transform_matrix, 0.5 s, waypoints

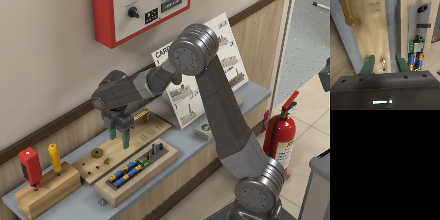R 527 168 92, 0 -1 -100, -99 -15 0, 54. Base. Camera -528 785 1204, 62 -47 -63, -60 -80 1
matrix: 0.146 -0.989 -0.003 0.527 -0.989 -0.146 -0.006 0.168 0.005 0.004 -1.000 0.092; gripper: 0.054
base: 0.000 0.000 0.000

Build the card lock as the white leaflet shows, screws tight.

matrix: 0.122 -0.993 0.000 0.582 -0.992 -0.122 0.003 0.223 -0.003 -0.001 -1.000 0.060
